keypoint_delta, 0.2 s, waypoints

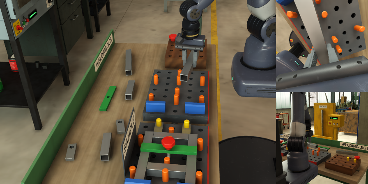R 169 686 1264, 0 100 0, -94 0 33, 30. Base. Camera 842, -3 54 84, 100 6 0

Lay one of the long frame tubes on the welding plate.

R515520461491500506508500490 B500500500
